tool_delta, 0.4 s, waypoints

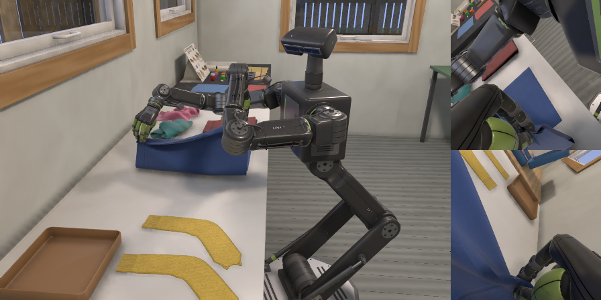R -341 589 1562, -34 93 -15, -12 -21 -97, 2, tips 15 34 125, 21 49 125, 9 51 127, -13 48 122, -27 49 109. L 74 487 1495, -1 99 -10, -13 -10 -99, 0, tips 10 -43 124, 19 -54 125, 3 -56 125, -13 -50 122, -28 -51 109. Base. Camera 1534, 0 38 93, 100 0 0

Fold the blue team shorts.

R502530505500500500498t504538481i498479489m496486493r500500500l500501500 L501530502500500500500t510466481i501519491m502513494r501502500l500500500 B493472500
